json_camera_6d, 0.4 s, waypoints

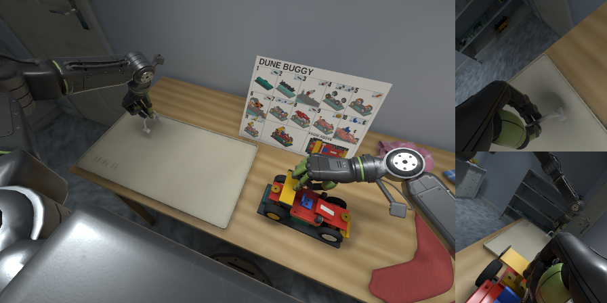R 186 96 528, -45 51 73, -87 -42 -24, 0, tips 21 44 80, 17 47 124, 6 43 75, -10 40 66, -22 39 60. L -297 -138 739, 18 64 75, 91 18 -38, 3, tips 15 -37 124, 24 -54 125, 6 -55 125, -10 -42 56, -22 -42 51. Base. Head 22 55. Camera 626, 0 -58 -82
{"right": {"position": [0.186, 0.096, 0.528], "rotation": [-0.184, 0.749, -0.636, -0.873, -0.422, -0.244], "gripper": 0.000, "thumb": [0.021, 0.044, 0.080], "index": [0.017, 0.047, 0.124], "middle": [0.006, 0.043, 0.075], "ring": [-0.010, 0.040, 0.066], "little": [-0.022, 0.039, 0.060]}, "left": {"position": [-0.297, -0.138, 0.739], "rotation": [0.376, -0.749, 0.546, 0.908, 0.181, -0.378], "gripper": 0.003, "thumb": [0.015, -0.037, 0.124], "index": [0.024, -0.054, 0.125], "middle": [0.006, -0.055, 0.125], "ring": [-0.010, -0.042, 0.056], "little": [-0.022, -0.042, 0.051]}, "base": [0.000, 0.000, 0.000], "head": [0.388, 0.955]}

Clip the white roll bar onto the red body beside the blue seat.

{"right": {"position": [0.186, 0.110, 0.546], "rotation": [-0.185, 0.744, -0.642, -0.878, -0.418, -0.232], "gripper": 0.000, "thumb": [0.021, 0.044, 0.080], "index": [0.016, 0.051, 0.125], "middle": [0.006, 0.044, 0.075], "ring": [-0.010, 0.040, 0.066], "little": [-0.022, 0.039, 0.060]}, "left": {"position": [-0.297, -0.138, 0.739], "rotation": [0.376, -0.748, 0.546, 0.908, 0.180, -0.378], "gripper": 0.000, "thumb": [0.016, -0.045, 0.122], "index": [0.023, -0.049, 0.124], "middle": [0.006, -0.052, 0.123], "ring": [-0.011, -0.042, 0.056], "little": [-0.022, -0.042, 0.051]}, "base": [0.000, 0.000, 0.000], "head": [0.388, 0.955]}
